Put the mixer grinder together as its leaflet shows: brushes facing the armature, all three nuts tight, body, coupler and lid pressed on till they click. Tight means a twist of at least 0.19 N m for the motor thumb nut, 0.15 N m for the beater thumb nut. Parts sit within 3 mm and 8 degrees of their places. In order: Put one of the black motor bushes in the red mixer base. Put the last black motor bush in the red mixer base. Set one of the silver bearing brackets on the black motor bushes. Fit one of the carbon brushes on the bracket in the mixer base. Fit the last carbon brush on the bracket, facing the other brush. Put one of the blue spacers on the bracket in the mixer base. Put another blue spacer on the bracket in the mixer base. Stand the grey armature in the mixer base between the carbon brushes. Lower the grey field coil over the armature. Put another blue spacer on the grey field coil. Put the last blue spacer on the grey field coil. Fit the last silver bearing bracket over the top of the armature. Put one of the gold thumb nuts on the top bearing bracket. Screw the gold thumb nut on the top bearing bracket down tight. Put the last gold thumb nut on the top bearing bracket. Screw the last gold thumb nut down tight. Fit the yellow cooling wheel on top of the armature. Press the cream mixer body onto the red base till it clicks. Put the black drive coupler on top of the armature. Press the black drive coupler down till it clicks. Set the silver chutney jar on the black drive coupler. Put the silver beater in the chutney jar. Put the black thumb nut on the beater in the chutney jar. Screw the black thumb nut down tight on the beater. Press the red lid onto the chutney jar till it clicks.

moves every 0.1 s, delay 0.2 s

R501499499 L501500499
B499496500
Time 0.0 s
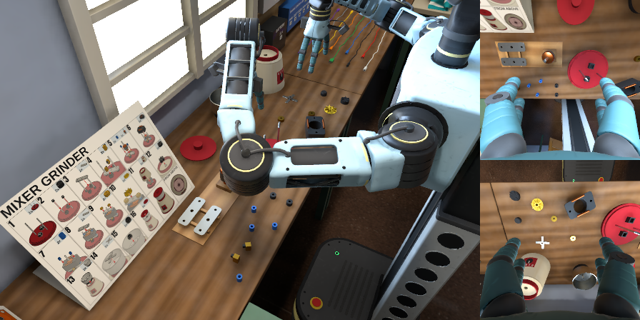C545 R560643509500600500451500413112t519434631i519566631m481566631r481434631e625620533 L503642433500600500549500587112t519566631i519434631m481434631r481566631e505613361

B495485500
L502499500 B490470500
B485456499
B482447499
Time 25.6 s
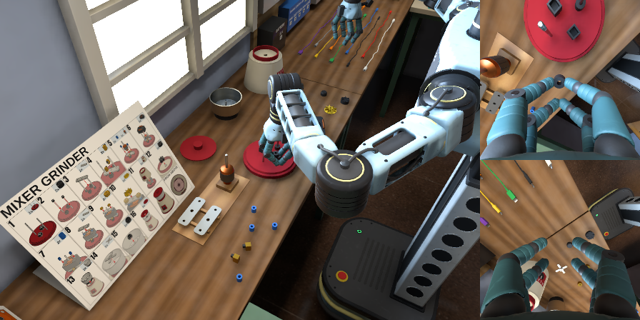C545 R598652563500600500544500410035t519474631i519526631m481526631r481474631e673614560 L526670428500600499599500511011t519513630i519485631m481494630r481505630e546616353

L485484530500516501500
L490492520500511501500
L495497511
hold
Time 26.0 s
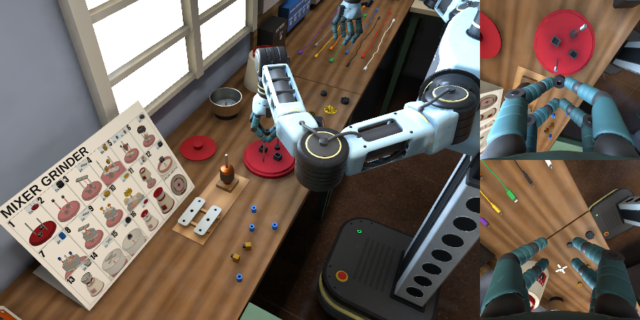C545 R598652563500600500544500410035t519474631i519526631m481526631r481474631e673614560 L520662441501600499599499488011t519513630i519485631m481494630r481505630e539616367

hold
hold
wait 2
L500501499
L500503499
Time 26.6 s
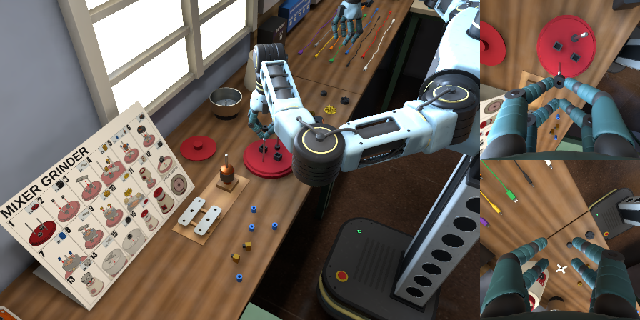C545 R598652563500600500544500410035t519474631i519526631m481526631r481474631e673614560 L519662443500600499599500485011t519513630i519485631m481494630r481505630e538616370

L500505498
L501506498
L501507498
L501507499
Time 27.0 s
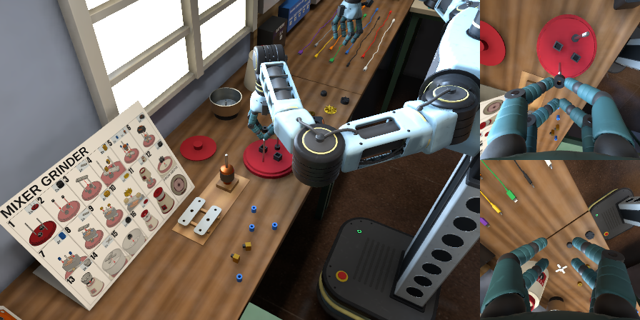C545 R598652563500600500544500410035t519474631i519526631m481526631r481474631e673614560 L519663443500600499599500485011t519513630i519485631m481494630r481505630e538616370

L500507499
L500507499
L500507499
L501507499
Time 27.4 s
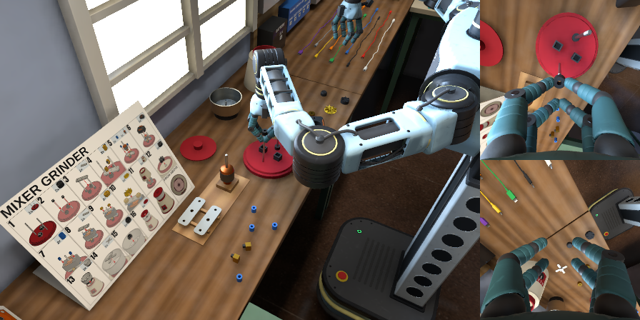C545 R598652563500600500544500410035t519474631i519526631m481526631r481474631e673614560 L519665443500600499599500485011t519513630i519485631m481494630r481505630e538617369

L501505499
L501503499
hold
hold
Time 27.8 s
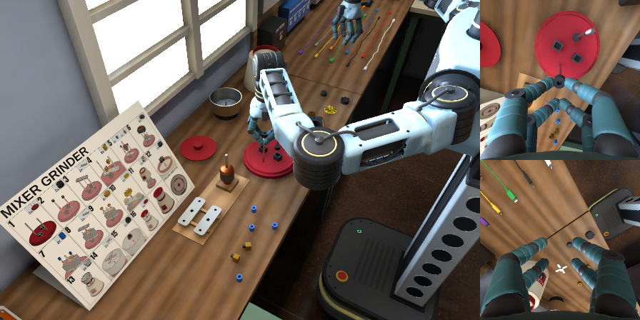C545 R598652563500600500544500410035t519474631i519526631m481526631r481474631e673614560 L519667443500600499599500485011t519513630i519485631m481494630r481505630e538617369

hold
L501500500
L501501500
L500502500
L500504500
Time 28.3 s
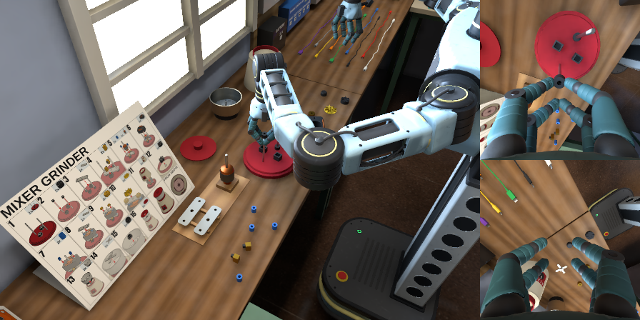C545 R598652563500600500544500410035t519474631i519526631m481526631r481474631e673614560 L519668443500600499599500485011t519513630i519485631m481494630r481505630e538618369

L500506500
L500507500501500501500
L500507500
L500507500
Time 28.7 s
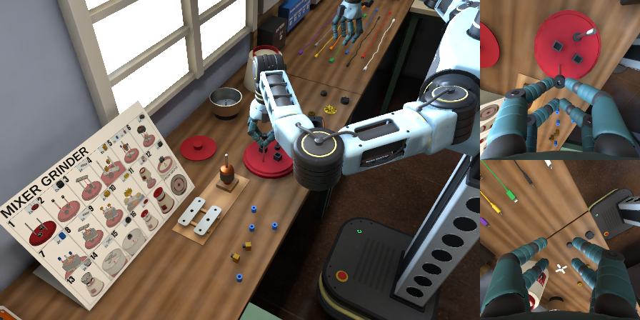C545 R598652563500600500544500410035t519474631i519526631m481526631r481474631e673614560 L519669443500600499599500485011t519513631i519485631m481494630r481505630e538618370

L501507500500500500500
L501506500
L501505500
L501499500
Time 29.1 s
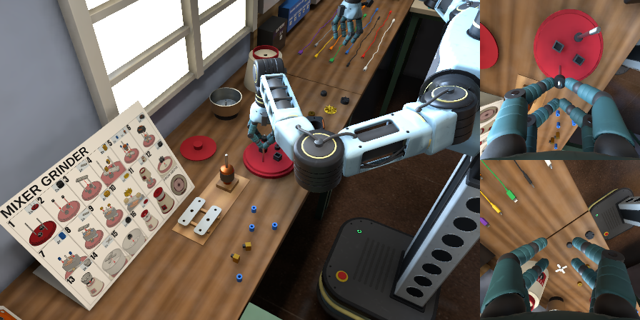C545 R598652563500600500544500410035t519474631i519526631m481526631r481474631e673614560 L519671443499600500599501485011t519513631i519486631m481494630r481505630e539619369

hold
hold
hold
hold
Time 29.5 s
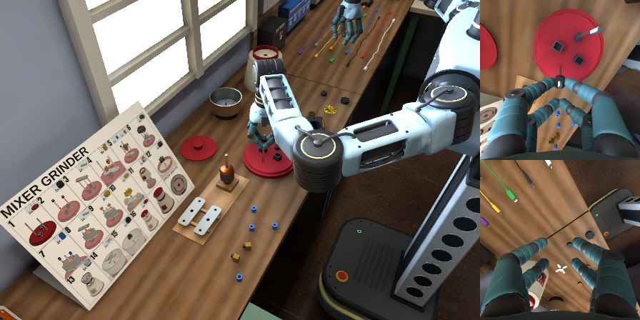C545 R598652563500600500544500410035t519474631i519526631m481526631r481474631e673614560 L519671443500600499599500485011t518513631i519486631m481494630r481505630e539619369

hold
hold
L501498500
L500497500
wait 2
